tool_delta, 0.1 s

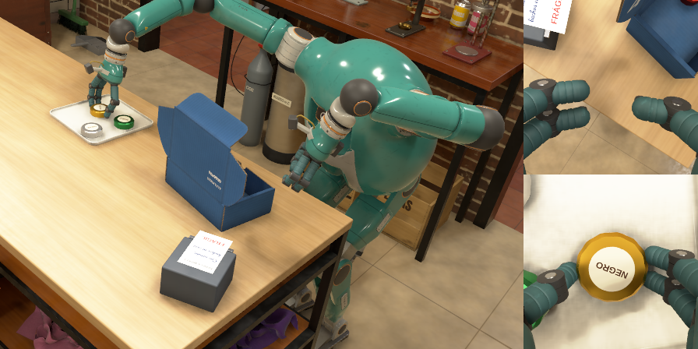R -339 892 1629, -20 97 -16, -65 0 76, 52, tips 0 -35 146, 12 35 147, -12 34 146. L 166 699 1084, -40 91 10, 15 -5 99, 31, tips 0 25 130, 12 -23 131, -12 -23 131. Base. Camera 1716, 8 54 84, 99 -15 0

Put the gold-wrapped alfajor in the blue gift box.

R505499480501500500484t500512497i500492498m500491499 L500500500500500500499t500500500i500500500m500500500 B500500500
